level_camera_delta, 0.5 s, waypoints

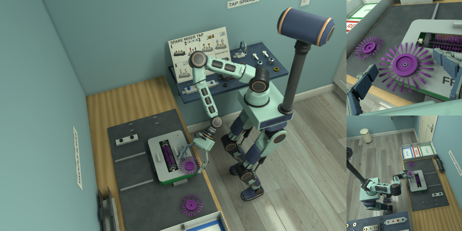R -53 1406 878, -58 54 -61, -72 -1 69, 128. Base. Camera 1490, -8 74 66, 99 10 0

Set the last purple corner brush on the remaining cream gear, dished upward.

R500485500500500500506 B500500500
